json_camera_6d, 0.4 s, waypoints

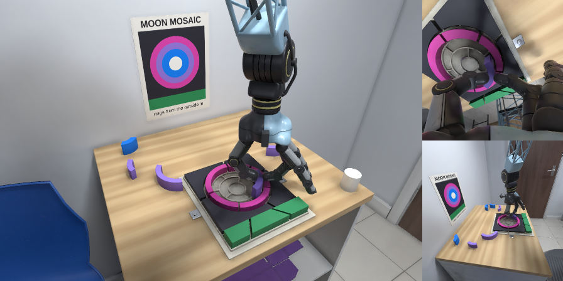R 122 92 621, 3 89 45, 99 4 -16, 8, tips 0 -19 158, 30 110 168, 0 12 160, -30 110 168. Base. Camera 470, -1 -84 -55
{"arm": {"position": [0.122, 0.092, 0.621], "rotation": [0.164, -0.452, 0.877, 0.986, 0.044, -0.162], "gripper": 0.008, "thumb": [0.000, -0.019, 0.158], "index": [0.030, 0.110, 0.168], "middle": [0.000, 0.012, 0.160], "ring": [-0.030, 0.110, 0.168]}, "base": [0.000, 0.000, 0.000]}

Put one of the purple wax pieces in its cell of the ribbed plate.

{"arm": {"position": [0.122, 0.101, 0.627], "rotation": [0.164, -0.454, 0.876, 0.986, 0.044, -0.162], "gripper": 0.000, "thumb": [0.000, -0.017, 0.157], "index": [0.030, 0.110, 0.168], "middle": [0.000, 0.008, 0.159], "ring": [-0.030, 0.109, 0.169]}, "base": [0.000, 0.000, 0.000]}
